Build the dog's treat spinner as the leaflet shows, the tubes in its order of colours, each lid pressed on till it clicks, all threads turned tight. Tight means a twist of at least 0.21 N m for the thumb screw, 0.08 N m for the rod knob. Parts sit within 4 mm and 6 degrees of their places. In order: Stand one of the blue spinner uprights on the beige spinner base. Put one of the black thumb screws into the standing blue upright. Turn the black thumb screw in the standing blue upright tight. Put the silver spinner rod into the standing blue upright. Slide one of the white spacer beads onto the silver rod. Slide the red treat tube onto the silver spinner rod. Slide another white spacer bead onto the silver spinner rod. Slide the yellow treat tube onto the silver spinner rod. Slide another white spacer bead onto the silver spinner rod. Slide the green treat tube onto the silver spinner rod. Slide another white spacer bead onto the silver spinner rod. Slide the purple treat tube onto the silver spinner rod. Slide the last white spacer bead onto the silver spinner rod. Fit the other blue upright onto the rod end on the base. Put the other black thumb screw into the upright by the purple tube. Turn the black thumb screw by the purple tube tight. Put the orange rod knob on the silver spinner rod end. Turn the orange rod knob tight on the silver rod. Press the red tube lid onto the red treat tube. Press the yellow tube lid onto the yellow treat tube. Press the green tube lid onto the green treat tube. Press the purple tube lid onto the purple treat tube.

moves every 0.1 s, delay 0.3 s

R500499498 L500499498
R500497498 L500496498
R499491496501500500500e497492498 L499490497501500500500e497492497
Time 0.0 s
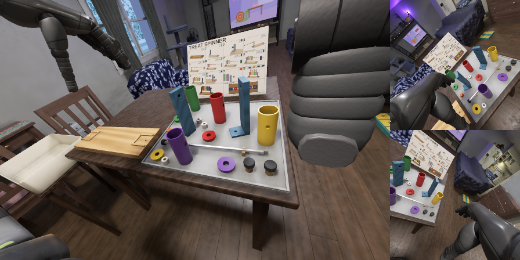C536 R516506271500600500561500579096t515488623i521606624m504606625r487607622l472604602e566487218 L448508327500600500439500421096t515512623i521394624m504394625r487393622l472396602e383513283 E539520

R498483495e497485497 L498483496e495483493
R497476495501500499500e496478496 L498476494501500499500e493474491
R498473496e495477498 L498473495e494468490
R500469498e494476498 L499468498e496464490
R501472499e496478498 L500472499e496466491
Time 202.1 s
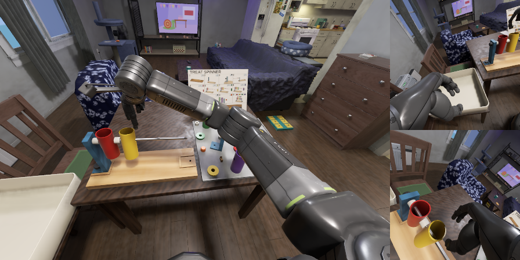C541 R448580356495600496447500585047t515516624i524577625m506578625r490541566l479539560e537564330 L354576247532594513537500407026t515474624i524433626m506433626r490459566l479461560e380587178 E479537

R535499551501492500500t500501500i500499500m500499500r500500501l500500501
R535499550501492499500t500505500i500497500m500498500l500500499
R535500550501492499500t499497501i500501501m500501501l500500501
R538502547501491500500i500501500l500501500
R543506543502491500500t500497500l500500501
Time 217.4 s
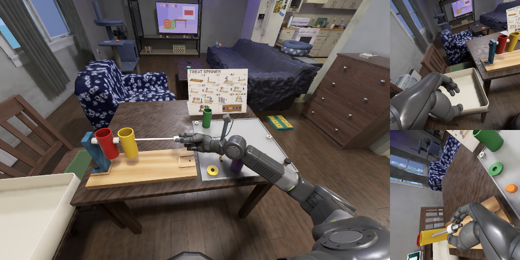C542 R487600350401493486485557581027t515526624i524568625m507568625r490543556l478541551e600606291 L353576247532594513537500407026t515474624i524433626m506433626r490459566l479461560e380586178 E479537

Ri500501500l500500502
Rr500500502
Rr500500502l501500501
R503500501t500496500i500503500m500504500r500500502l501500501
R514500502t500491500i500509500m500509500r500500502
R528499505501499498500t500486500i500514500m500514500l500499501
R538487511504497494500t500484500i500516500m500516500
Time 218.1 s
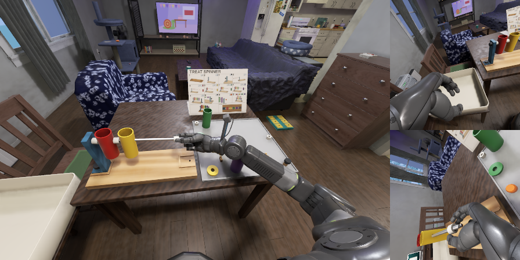C542 R487600350401493486485557581028t515525624i524569625m507568625r490540564l478540558e600606291 L353576247532594513537500407026t515474624i524433626m506433626r490459566l479461560e380586178 E479537

R540474517507496488500
R534464519508494485500
R528462519509494483500
R522463519509494483500
R520464521510494482500
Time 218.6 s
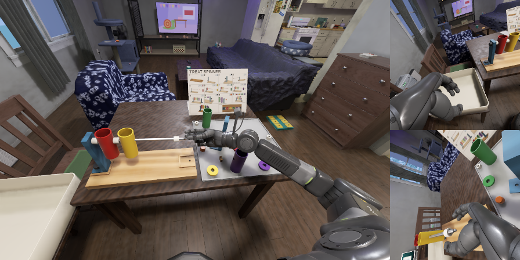C542 R500596353401502483487555583064t515508624i524587625m507587625r490540566l478539559e610595291 L353575247532594513537500407026t515474624i524433626m506433626r490459566l479461560e380586178 E479537

R518468523509493483500
R516473526509493483500
R513479529509494483500
R511484533510494482500
R509490536509494482500
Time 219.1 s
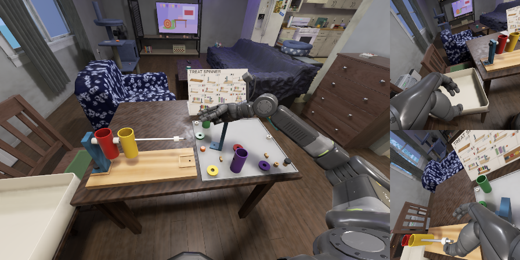C542 R512579363409533476492544589068t515506624i524588625m507588625r490540566l478539559e611582301 L353576247532594513537500407026t515474624i524433626m506433626r490459566l479461560e380586178 E479537

R507494540509494482500
R505499542509494483500
R504501543510494483500
R504503544510494483500
R504503544510494482500
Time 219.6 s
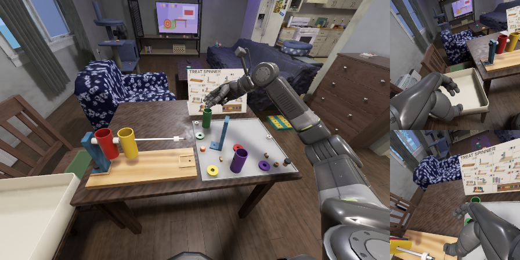C542 R518574379426562474494532594068t515506624i524588625m507588625r490540566l478539559e598575315 L353576247532594512537500407026t515474624i524433626m506433626r490459566l479461560e380586178 E479537

R504504544510494482500
R503504544511495482500
R503508541511495483500
R503513538511494483500
R503522533510494483500
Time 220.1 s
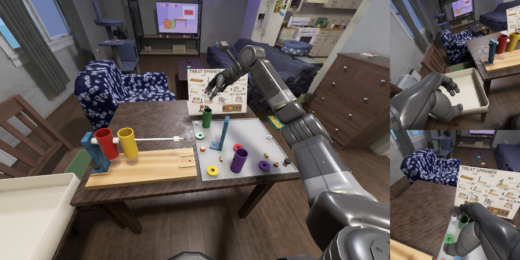C542 R521576401451585478490520598068t515506624i524588625m507588625r490540566l478539559e581566326 L353576247532594512537500407026t515474624i524433626m506433626r490459566l479461560e380586178 E479537

R502531527510494483500
R501543517510495483500
R500552509510495484500
R499551502508496488500e507525496
R500541500506497491500
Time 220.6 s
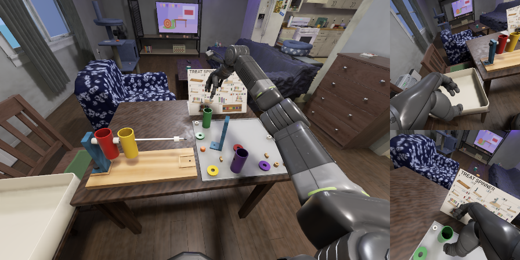C542 R523584419480597489483508598068t515506624i524588625m507588625r490540566l478539559e565559331 L353576247532594512537500407026t515474624i524433626m506433626r490459566l479461560e380586178 E479537

R500522499504498495500
R500509499
hold
hold
hold
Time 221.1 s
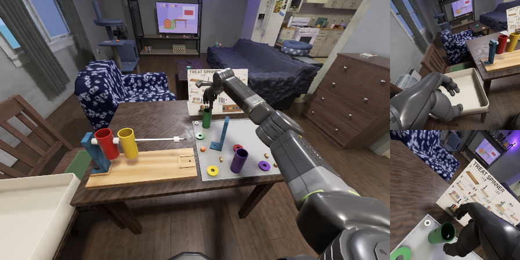C542 R523605421500600499478501597068t515506624i524588625m507588625r490540566l478539559e566568330 L353576247532594512537500407026t515474624i524433626m506433626r490459566l479461560e380587178 E479537

hold
hold
hold
R502499499
R502498498
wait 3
R502514500500503500500
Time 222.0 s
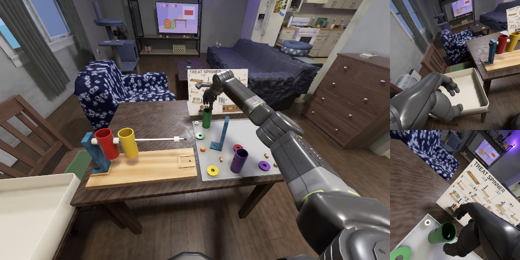C542 R523605421500600500477500597068t515506624i524588625m507588625r490540566l478539559e566569329 L353576247532594512537500407026t515474624i524433626m506433626r490459566l479461560e380587178 E479537

R502527500500506501500
R502531499
R502520500500503500500
R501510500
hold
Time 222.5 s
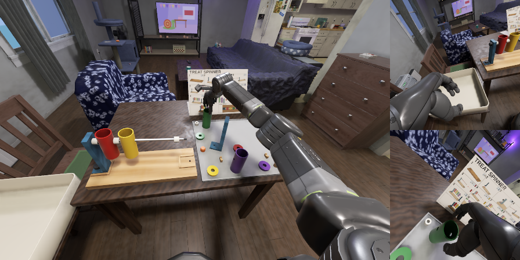C542 R524611421500600500481500598068t515506624i524588625m507588625r490540566l478539559e566571329 L353576247532594512537500407026t515474624i524433626m506433626r490459566l479461560e380587178 E479537

hold
Rt500504500i500496500m500497500
Rt500510500i500490500m500492500
Rt500513500i500487500m500488500
Rt500512500i500488500m500488500
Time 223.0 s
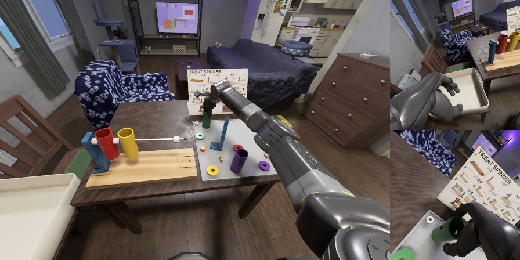C542 R524616421500600500484500599068t515506624i524588625m507588625r490540566l478539559e566573329 L353576247532594512537500407026t515474624i524433626m506433626r490459566l479461560e380587178 E479537

Rt500503500i500495500m500495500
Ri499499500m499500500
Rt501511499i499496500m500497499r500501498l501500499
Rt501519497i499492499m500493498r500500497l501500497
Rt501520496i499490498m500491497r500500497
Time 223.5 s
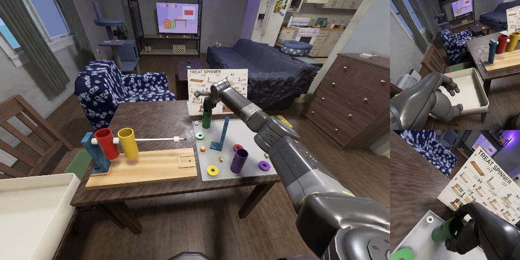C542 R524616421500600500484500599047t515515625i525577625m507577625r490540566l478539559e566573329 L353576247532594512537500407026t515474624i524433626m506433626r490459566l479461560e380587178 E479537

Rt501521496i499488498m500489498r500500497l501500497
Rt502520496i499487498r500500497
Rr500500497l500501498
Ri498488498r500500497l500500498
hold
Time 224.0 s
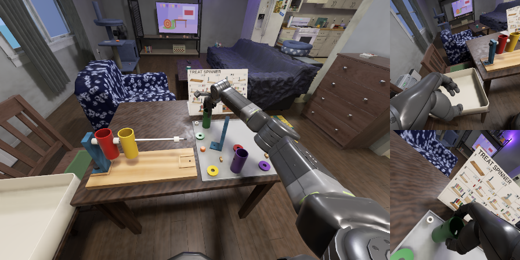C542 R524616421500600500484500599045t515517624i524577625m506577625r490540563l479539556e566574329 L353576247532594512537500407026t515474624i524433626m506433626r490459566l479461560e380587178 E479537

R500493497500499501500t502521496r500501497l500501498
R498483492500497501500
R492475482500497501500
R485473470500500501500t501521496r500501499l500501499
R480476458499503501500
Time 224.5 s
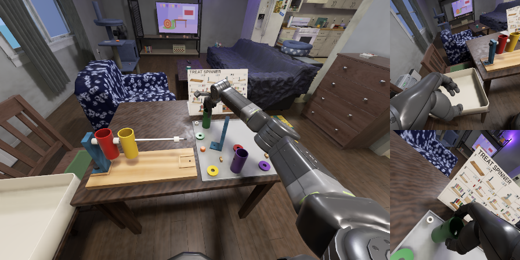C542 R523616421500600500483500599045t515516624i524576625m506576625r490540559l479540553e566573328 L353576247532594512537500407026t515474624i524433626m506433626r490459566l479461560e380587178 E479537

R482480451499505501500e522501494
R487484448499506502500r499501499e523501493
R492487447499506502500
R495488445499506502500
R497489445499506501500
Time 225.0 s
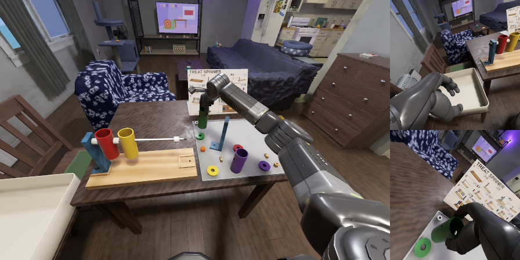C542 R516605406499600500484500599045t515516624i524576625m506576625r490541557l478541551e575573326 L353576247532594512537500407026t515474624i524433626m506433626r490459566l479461560e380587178 E479537

R497491445498506501500
R498491445498506502500
R498491445498506502500e508498497
R497491444498506502500
R493492452499505501500
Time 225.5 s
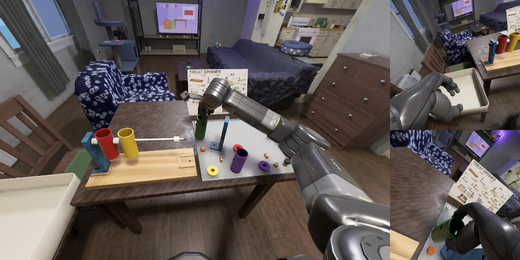C542 R512599379496600500495500600045t515516624i524576625m506576625r490542556l478541551e585575323 L353576247532594512537500407026t515474624i524433626m506433626r490459566l479461560e380587178 E479537

R488495465499504502500
R487498480
R492499492
hold
R501499500499500500500
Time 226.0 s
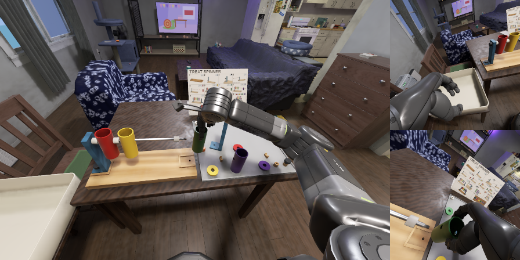C542 R509595355493600500504500600045t515516624i524576625m506576625r490542556l478541551e586575322 L353576247532594513537500407026t515474624i524433626m506433626r490459566l479461560e380586178 E479537

R501499500
hold
hold
hold
hold
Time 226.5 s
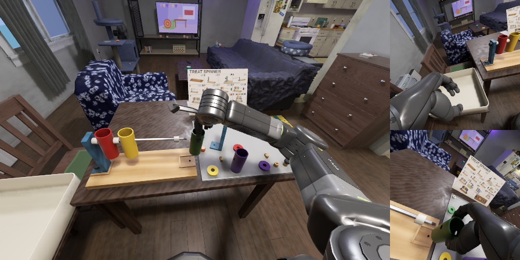C542 R507595353492600499505502600045t515516624i524576625m506576625r490542556l478541551e583576323 L353576247532594512537500407026t515474624i524433626m506433626r490459566l479461560e380586178 E479537

hold
hold
R501500501
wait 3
Re502494501
Re506484502
Re508477502
R501499500e509474502
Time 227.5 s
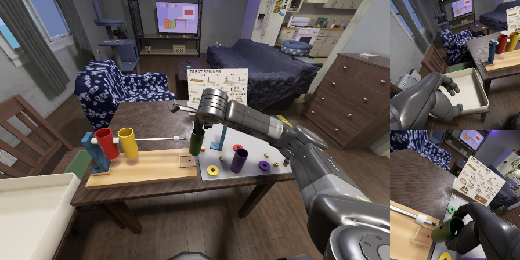C542 R507595353492600499504502600045t515516624i524576625m506576625r490542556l478541551e583576323 L353576247532594512537500407026t515474624i524433626m506433626r490459566l479461560e380586178 E479537

Re508474501
Re506477501
hold
hold
hold
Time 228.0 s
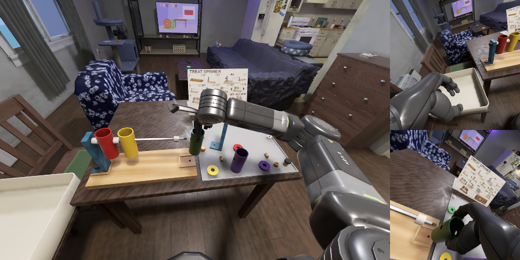C542 R507596353492600499505502600045t515516624i524576625m506576625r490542556l478541551e587566324 L353576247532594512537500407026t515474624i524433626m506433626r490459566l479461560e380586178 E479537

hold
R499499500
R496499499500500499500
R492499499
R489499499500499499500
R488499499
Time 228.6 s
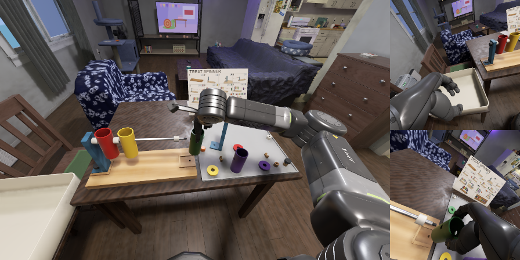C542 R506595353492600499504502600045t515516624i524576625m506576625r490542556l478541551e587563324 L353575247532594513537500407026t515474624i524433626m506433626r490459566l479461560e380586178 E479537

R488499498
R487498498
R484498498
R482498497
R481498497
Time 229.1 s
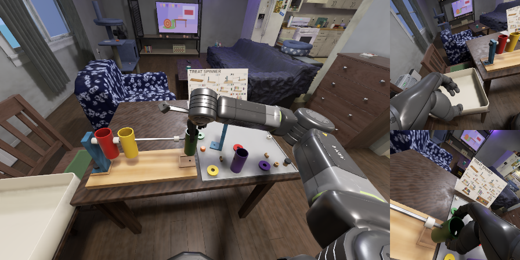C542 R501595352494600498504502600045t515516624i524576625m506576625r490542556l478541551e581563326 L353575247532594512537500407026t515474624i524433626m506433626r490459566l479461560e380586178 E479537

R481498497e479496505
R478498497
R470497496
R460497494
R453497493e450494505
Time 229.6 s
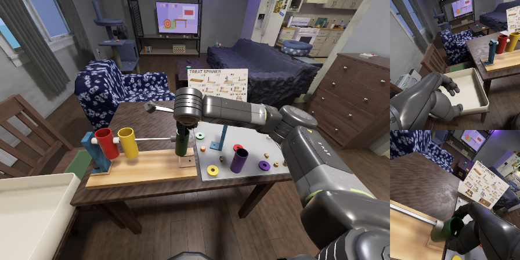C542 R491595351494600498504502600045t515516624i524576625m506576625r490542556l478541551e572563329 L353576247532594513537500407026t515474624i524433626m506433626r490459566l479461560e380587178 E479537

R451497493e451483503
R452496493e452482500
R455496494e455488497
R468498495
R483499497
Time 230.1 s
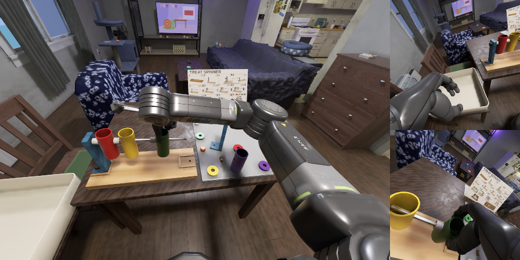C541 R470593348494600498504502600045t514516624i524576625m506577625r490542556l478541551e552559332 L354576247532594512537500407026t515474624i524433626m506433626r490459566l479461560e380587178 E479537

R495499499
hold
R501500500
R501500500500500500500
hold
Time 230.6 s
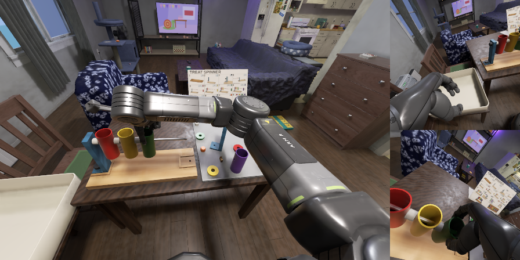C541 R458592347494600498504502600045t514516624i524576625m506577625r490542556l478541551e539556331 L354576247532594512537500407026t515474624i524433626m506433626r490459566l479461560e380587178 E479537

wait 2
Rt501511499i500494500m500495499
Rt499500500i500499500m500499500
Rt500499500i500501500m500501500
Rt500499500i500502500m500502500
Rt500499500i500503500m500502500
Rt500498500i500503500m500503500
Rt501494500i500505500m500506500r500500503l500499502
Rt501495500r500499504l501497503
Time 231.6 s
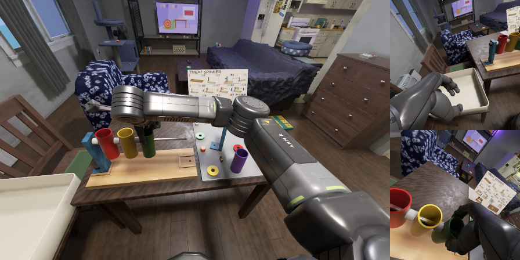C541 R458592347494600498504502600049t514514625i524578626m506579626r490542556l478541551e539556331 L354576247532594512537500407026t515474624i524433626m506433626r490459566l479461560e380587178 E479537

Rt501497500r501497504l501498505
Rr500499505
Rr500500504l500500503
Rr500501503
Rr500500502l500500502
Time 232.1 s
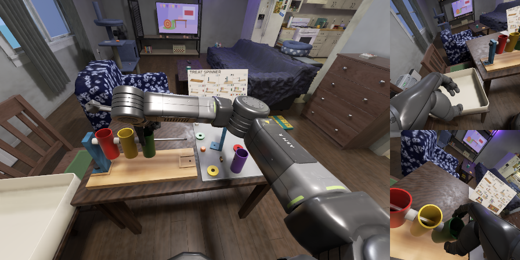C541 R458593347494600498504502600060t515509625i524584626m506585626r490540561l479539555e539556331 L354576247532594512537500407026t515474624i524433626m506433626r490459566l479461560e380587178 E479537

Rr500500502
Rl500500502
R501497500t500502500i499497500m500497500
R501485500t500508500i499492500m500491500
R501470500500499500500t500501500i499500500m500499500e499476500
R502454501500498500500t500507499i500497499m500497499r500500499l501500499e499459498
R506447504500498500500t501514498i500493499m500494498r500500497l501500497e505450496
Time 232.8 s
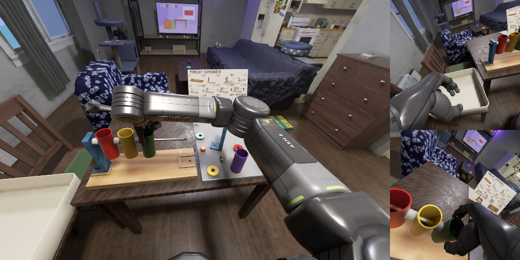C541 R458592347494600498504502600058t515510625i524582626m506583626r490540566l478539560e539556331 L354576247532594512537500407026t515474624i524433626m506433626r490459566l479461560e380587178 E479537

R518454515500497500500t501522496i500488498m500489497e517461497
R532471527500496500500t500499501i500499501m500499501r500500501l500500501
R542492537500496499500t499495502i500502501m500502502
R544508540500496499500i500502501m500501502
R544517540501496500500t500498500m500498500r500500501
